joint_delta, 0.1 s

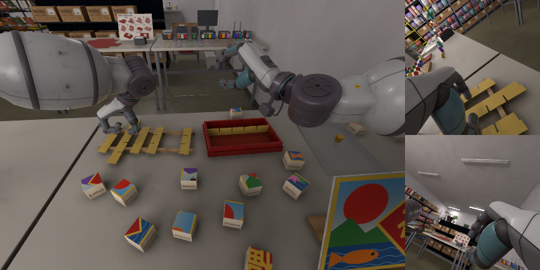R joints -4 102 36 137 -21 -44 124, 721 -249 253, 80 32 -50, 53 0 85, 27, tips 21 34 153, 30 81 154, 6 81 154. L joints 142 23 -111 93 77 -101 136, 816 88 39, 0 -1 -100, -36 -93 1, 20, tips 24 -30 133, 25 -86 135, 9 -55 93. Torso joints 250. Base. Camera 267 -28 428, 73 -25 -63, -33 -94 0

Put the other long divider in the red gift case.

R500500500500500500500501t500500500i500500500 L497500499500498501501501t500500500i500500500m500500500 B500500500
